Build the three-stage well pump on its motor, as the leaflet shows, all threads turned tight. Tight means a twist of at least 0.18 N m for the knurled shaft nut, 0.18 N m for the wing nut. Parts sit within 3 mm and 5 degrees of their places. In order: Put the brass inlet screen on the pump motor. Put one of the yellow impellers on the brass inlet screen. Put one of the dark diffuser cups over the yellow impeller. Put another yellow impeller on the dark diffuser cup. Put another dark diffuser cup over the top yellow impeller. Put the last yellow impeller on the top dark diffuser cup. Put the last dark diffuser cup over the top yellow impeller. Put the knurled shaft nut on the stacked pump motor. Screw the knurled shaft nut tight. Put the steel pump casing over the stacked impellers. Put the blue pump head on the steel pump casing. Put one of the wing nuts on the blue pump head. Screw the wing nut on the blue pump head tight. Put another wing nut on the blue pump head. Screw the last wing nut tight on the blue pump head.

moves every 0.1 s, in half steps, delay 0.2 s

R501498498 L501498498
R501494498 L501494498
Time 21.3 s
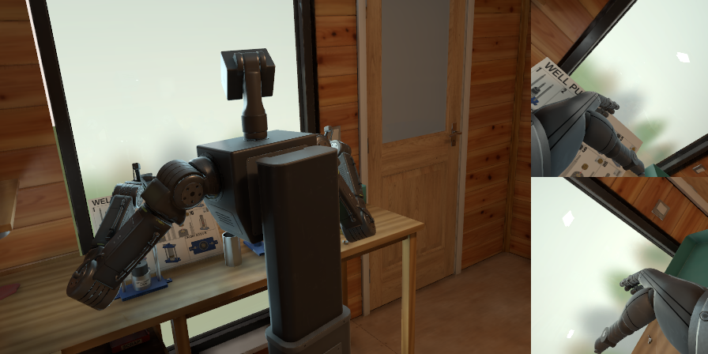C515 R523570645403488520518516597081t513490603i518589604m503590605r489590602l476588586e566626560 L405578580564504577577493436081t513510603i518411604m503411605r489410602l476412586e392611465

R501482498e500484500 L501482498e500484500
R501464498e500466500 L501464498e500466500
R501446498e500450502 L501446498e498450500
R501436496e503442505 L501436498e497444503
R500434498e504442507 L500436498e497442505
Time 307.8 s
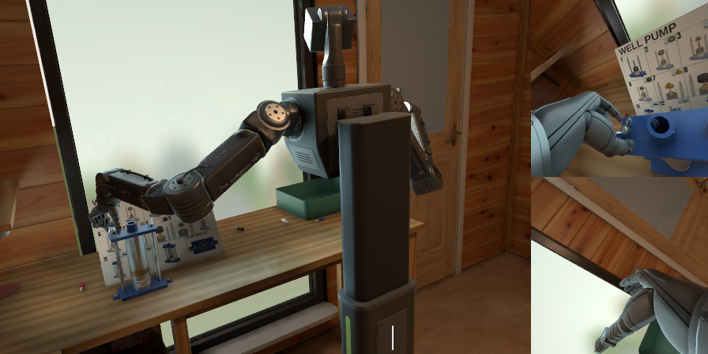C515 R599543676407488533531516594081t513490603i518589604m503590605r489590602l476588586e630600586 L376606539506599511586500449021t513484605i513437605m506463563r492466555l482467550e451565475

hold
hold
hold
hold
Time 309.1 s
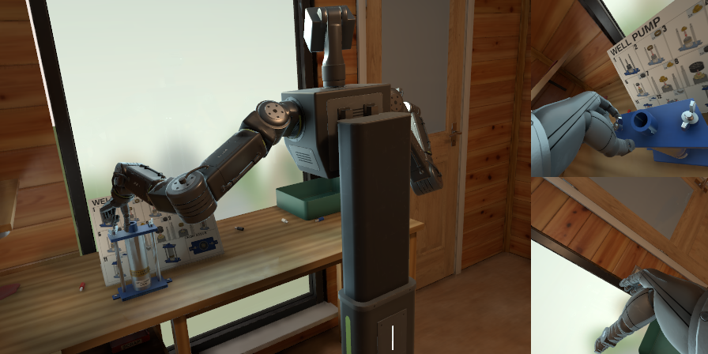C515 R599543676407488533531516594081t513490603i518589604m503590605r489590602l476588586e630600587 L384605540499600500586501449023t513484605i512434605m506463563r492466555l482467550e455565472

L510500465i500506500
L498500464i500508499
L484500467
L474500475e492488500
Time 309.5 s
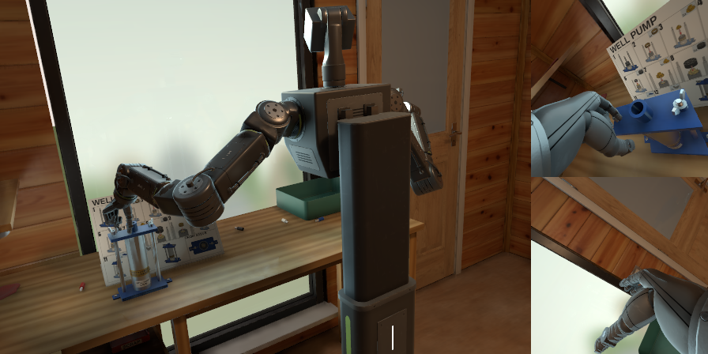C515 R599544676407488533531516594081t513490603i518589604m503590605r489590602l476588586e630600586 L386605535500600500586500448022t513484605i513437606m506463563r492466555l482467550e458566470

L468500485
L467500499
L467500510i499498500
L472502521i499496501
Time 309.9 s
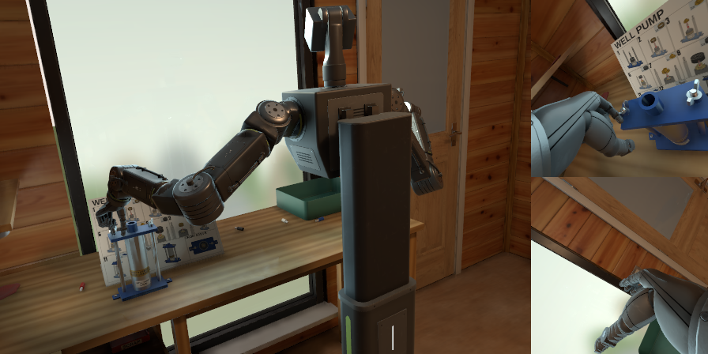C515 R600543676407488533531516594081t513490603i518589604m503590605r489590602l476588586e630600586 L382605532500600500586500448019t513484605i513443605m506463563r492466555l482467550e457565470

L480500527i499495501
L493502532i499493501
L504500534i499493501
L517500531i499493501
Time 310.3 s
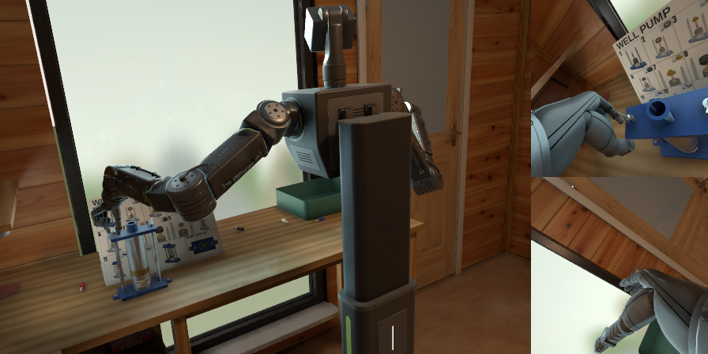C515 R599543676407488533531516594081t513490603i518589604m503590605r489590602l476588586e630600586 L378605535500600500586500449019t513484605i513442605m506463563r492466555l482467550e453563472

L526498525i500495500
L534498515
L536500504
L535500492i502502500
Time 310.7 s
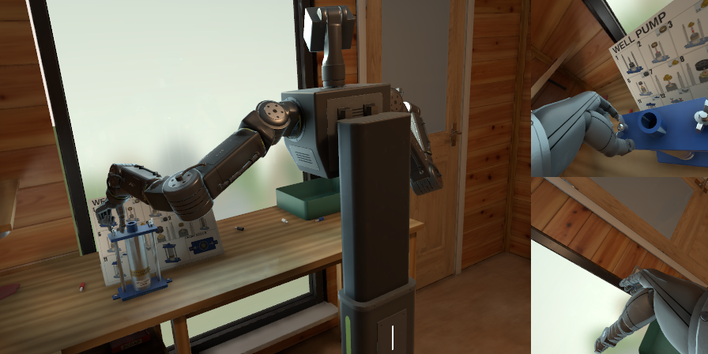C515 R599543676406488533531516594081t513490603i518589604m503590605r489590602l476588586e630600586 L381605540500600500586500449023t513484605i511433605m506463563r492466555l482467550e452564473

L530498481i502504500
L522498470i502506500
L513498466i501508500
L500500465i500509500
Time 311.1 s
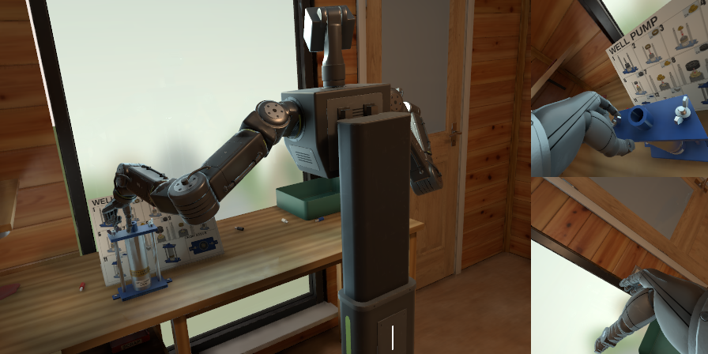C515 R599543676407488533531516594081t513490603i518589604m503590605r489590602l476588586e630600586 L385605538500600500586500449025t513484605i513431606m506463563r492466555l482467550e456566471

L488500466i499509499
L477500471i499507499
L469500481i499504499
L466500494e478484509
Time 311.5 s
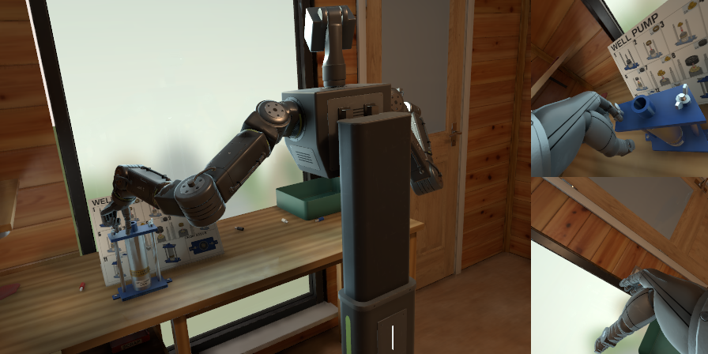C515 R600544676407488533531516594081t513490603i518589604m503590605r489590602l476588586e630600586 L385605534500600500586500448020t513484605i514439605m506463563r492466555l482467550e458566469

L466500506i499499500
L471500517i499497501
L479502525i499495501
L489502531i499493501
